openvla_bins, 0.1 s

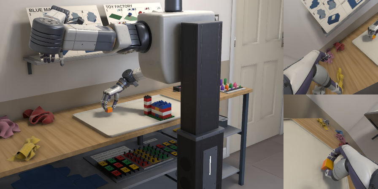R -189 75 1991, -23 97 8, -78 -13 -61, 28, tips 15 23 124, 24 66 126, 6 67 125, -10 40 61, -21 39 56. L -369 -143 1515, 3 96 27, 59 20 -78, 96, tips 15 12 123, 21 -106 124, 4 -106 125, -13 -107 122, -28 -104 102. Base. Camera 658, -3 -96 -27

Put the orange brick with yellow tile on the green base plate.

133 112 125 128 127 128 35 128 128 128 128 128 128 128 128 128 128 128 127 127 128 127 128 128 128 128 128 128 255 128 128 128 128 128 128 128 128 128 128 128 128 128 128 128 128 128 128
